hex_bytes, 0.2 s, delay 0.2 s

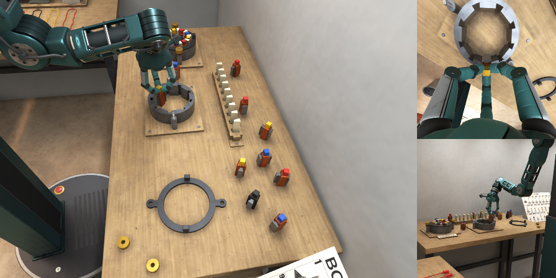R -125 535 618, 3 100 2, 37 1 -93, 10, tips 0 -14 151, 12 7 151, -10 6 150. Base. Camera 665, 4 78 62, 100 -5 0

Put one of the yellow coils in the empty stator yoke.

804800874800800800E9B8008008008008008007F4800801800800800
